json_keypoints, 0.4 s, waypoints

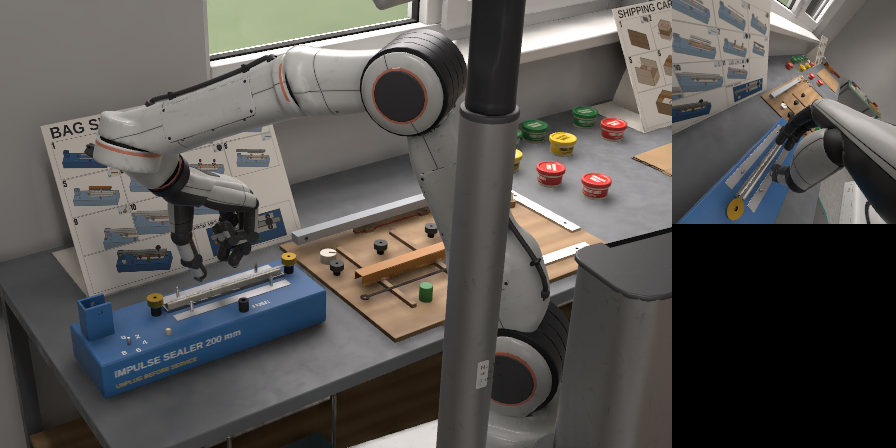R 536 227 129, 1 -5 -100, 38 -92 5, 38, tips 21 37 176, 34 96 178, 9 96 178, -14 57 94, -30 55 84. Base. Camera -729 631 887, 80 -39 -47, -43 -90 1
{"arm": {"points": [534.3, 234.0, 248.9, 524.6, 254.1, 127.5, 546.5, 200.8, 130.6], "thumb": [20.9, 37.1, 176.3], "index": [33.8, 96.1, 178.0], "middle": [9.1, 96.4, 178.0], "ring": [-14.2, 57.0, 94.1], "little": [-30.3, 55.4, 84.4]}, "base": [0.0, 0.0, 0.000]}

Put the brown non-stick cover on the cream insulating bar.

{"arm": {"points": [540.7, 109.3, 248.7, 522.9, 125.2, 127.6, 566.5, 87.1, 130.0], "thumb": [21.0, 36.9, 176.3], "middle": [9.1, 96.2, 177.3], "ring": [-14.2, 57.1, 94.1], "little": [-29.9, 55.3, 84.5]}, "base": [0.1, 0.0, 0.000]}
